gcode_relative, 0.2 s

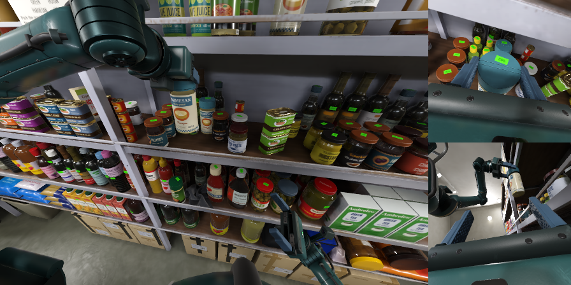R 358 -116 1046, 12 66 75, 99 -17 -1, 100. L 487 167 1363, 91 2 -42, 2 -100 1, 70. Base. Head 10 35. Camera 116 15 1439, 81 14 -57, 17 -98 0

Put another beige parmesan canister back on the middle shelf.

T2 G91 G1 X29.5 Y-2.1 Z-36.5 A0.0 B0.0 C0.4 S60.4
